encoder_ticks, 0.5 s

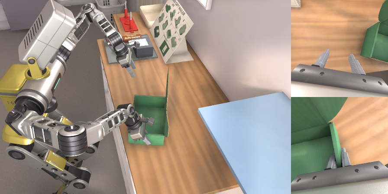R joints 111 29 -120 102 75 -59 -102, 534 -118 832, 47 0 -88, 1 -100 0, 14. L joints 135 64 -123 126 -91 74 64, 421 258 927, 41 2 -91, 7 -100 1, 61. Torso joints 281. Base. Camera 567 -842 1817, -5 71 -70, 100 9 2
3309,2383,679,3208,2902,1382,888,14,3589,2777,643,3486,1010,2891,2772,61,281,0,0,2048

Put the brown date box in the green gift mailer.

3406,2437,703,3307,2951,1337,881,35,3633,3043,678,3404,1005,3066,2502,72,281,0,0,2048
